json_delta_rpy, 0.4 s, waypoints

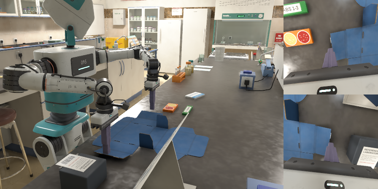R 482 -352 48, 0 0 -100, -1 -100 0, 0. L 482 183 48, 0 0 -100, 0 -100 0, 0. Base. Camera 938 -1097 544, -36 89 -29, 93 38 0

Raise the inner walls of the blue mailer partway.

{"right": {"position": {"x": -0.3, "y": -0.6, "z": -18.6}, "rotation": {"roll": 0.1, "pitch": 0.0, "yaw": -0.1}}, "left": {"position": {"x": 0.7, "y": 0.1, "z": -18.4}, "rotation": {"roll": -0.2, "pitch": -0.1, "yaw": 0.0}}, "base": {"forward": 0.1, "left": 0.0, "turn_left": 0.0}}
